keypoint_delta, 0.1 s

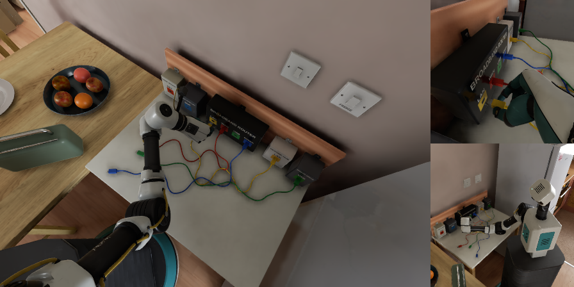R 21 729 400, 33 81 48, 82 0 -57, 4, tips 16 33 125, 16 60 126, 7 45 66, -10 42 58, -22 41 53. Base. Camera 787, 6 91 41, 100 -7 0

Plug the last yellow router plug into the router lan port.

R500500501504500498496500503t500508498i501492498m500500500r500500500l500500500 B500500500
